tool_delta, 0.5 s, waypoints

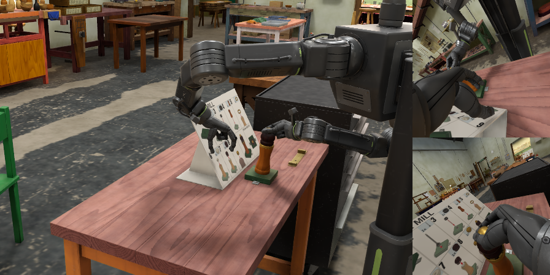R 225 513 1499, -88 38 27, 29 -1 96, 0, tips 15 30 102, 15 40 101, 5 39 51, -9 38 48, -18 35 43. L 73 538 1375, 12 99 -3, -97 11 -21, 50, tips 12 -8 105, 20 -70 105, 5 -71 105, -8 -34 56, -18 -33 51. Base. Camera 690, 1 34 94, 100 -4 0

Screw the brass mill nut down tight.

R501499500494501504500t501519491i502489495m500499502r500498500l501499500 L500500500500500500499t500501500i500501500m500500500r500500500l500500500 B500500500
